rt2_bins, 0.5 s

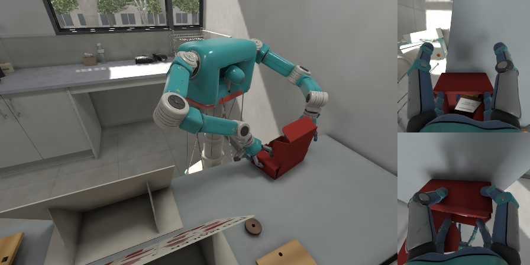R 428 -161 67, 34 51 -79, -55 79 27, 78, tips 0 -46 123, 48 0 123, 0 46 123, -46 0 123. L 499 103 82, -1 -3 -100, 81 58 -2, 126, tips 0 73 123, 73 0 123, 0 -72 123, -73 0 123. Base. Camera 676 -798 630, -59 57 -57, 69 72 0

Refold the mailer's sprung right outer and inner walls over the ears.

0 132 137 124 83 143 129 144 128 133 128 122 128 127 128 124 128 133 128 128 128 128 128 128 128 128 19 128 128 128 128 128 128 128 128 127 128 128 128 128 128 128
